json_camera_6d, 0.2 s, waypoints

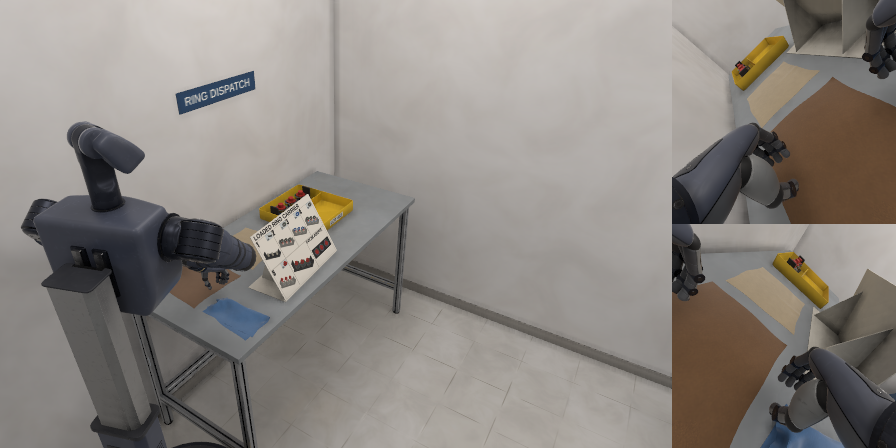R -493 240 1910, 1 86 51, 54 -43 72, 32, tips 15 23 124, 21 70 126, 4 70 125, -12 71 122, -28 73 109. L -664 173 2022, 1 86 51, -68 38 -63, 32, tips 15 -23 124, 21 -71 126, 4 -70 125, -12 -71 122, -28 -73 109. Base. Camera 1246, 0 -86 -51
{"right": {"position": [-0.493, 0.240, 1.910], "rotation": [-0.843, -0.265, 0.468, 0.537, -0.435, 0.723], "gripper": 0.032, "thumb": [0.015, 0.023, 0.124], "index": [0.021, 0.070, 0.126], "middle": [0.004, 0.070, 0.125], "ring": [-0.012, 0.071, 0.122], "little": [-0.028, 0.073, 0.109]}, "left": {"position": [-0.664, 0.173, 2.022], "rotation": [0.737, 0.338, -0.585, -0.676, 0.384, -0.629], "gripper": 0.032, "thumb": [0.015, -0.023, 0.124], "index": [0.021, -0.071, 0.126], "middle": [0.004, -0.070, 0.125], "ring": [-0.012, -0.071, 0.122], "little": [-0.028, -0.073, 0.109]}, "base": [0.000, 0.000, 0.000]}

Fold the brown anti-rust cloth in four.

{"right": {"position": [-0.507, 0.236, 1.943], "rotation": [-0.843, -0.269, 0.465, 0.537, -0.441, 0.719], "gripper": 0.032, "thumb": [0.015, 0.023, 0.125], "index": [0.021, 0.070, 0.126], "middle": [0.004, 0.070, 0.126], "ring": [-0.012, 0.071, 0.122], "little": [-0.028, 0.073, 0.109]}, "left": {"position": [-0.678, 0.170, 2.054], "rotation": [0.737, 0.345, -0.581, -0.676, 0.389, -0.626], "gripper": 0.033, "thumb": [0.015, -0.023, 0.125], "index": [0.021, -0.071, 0.126], "middle": [0.004, -0.071, 0.125], "ring": [-0.012, -0.071, 0.122], "little": [-0.028, -0.073, 0.109]}, "base": [0.000, 0.000, 0.000]}
